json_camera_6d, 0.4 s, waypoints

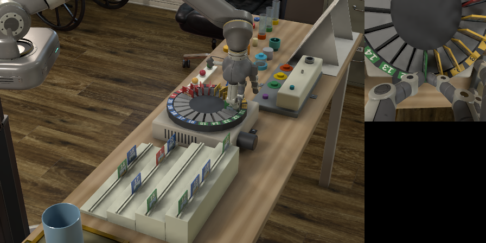R 180 -63 1901, 5 80 60, 42 -56 71, 0, tips 0 -12 175, 30 95 176, 0 9 178, -30 95 176. Base. Camera 1104, 0 -84 -54
{"arm": {"position": [0.180, -0.063, 1.901], "rotation": [-0.906, -0.218, 0.363, 0.421, -0.562, 0.712], "gripper": 0.000, "thumb": [0.000, -0.012, 0.175], "index": [0.030, 0.095, 0.176], "middle": [0.000, 0.009, 0.178], "ring": [-0.030, 0.095, 0.176]}, "base": [0.000, 0.000, 0.000]}

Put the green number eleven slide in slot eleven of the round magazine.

{"arm": {"position": [0.181, -0.063, 1.901], "rotation": [-0.906, -0.218, 0.363, 0.421, -0.562, 0.712], "gripper": 0.005, "thumb": [0.000, -0.015, 0.176], "index": [0.030, 0.095, 0.176], "middle": [0.000, 0.012, 0.178], "ring": [-0.030, 0.095, 0.176]}, "base": [0.000, 0.000, 0.000]}
